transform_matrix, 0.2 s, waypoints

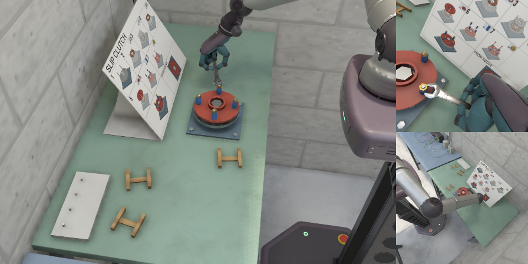R 497 -335 949, -19 11 -97, 97 19 -17, 2, tips 17 35 107, 18 57 107, 6 45 62, -10 43 56, -22 42 51. Base. Camera 360 815 1875, 12 -68 -73, -99 -17 0
matrix: -0.167 0.967 -0.192 0.497 0.975 0.191 0.114 -0.335 0.147 -0.168 -0.975 0.949; gripper: 0.002; thumb: 0.017 0.035 0.107; index: 0.018 0.057 0.107; middle: 0.006 0.045 0.062; ring: -0.010 0.043 0.056; little: -0.022 0.042 0.051
base: 0.000 0.000 0.000

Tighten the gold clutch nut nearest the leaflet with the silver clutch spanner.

matrix: -0.168 0.967 -0.192 0.499 0.975 0.192 0.113 -0.338 0.146 -0.168 -0.975 0.950; gripper: 0.000; thumb: 0.017 0.042 0.102; index: 0.019 0.052 0.105; middle: 0.006 0.045 0.063; ring: -0.010 0.043 0.057; little: -0.021 0.042 0.052
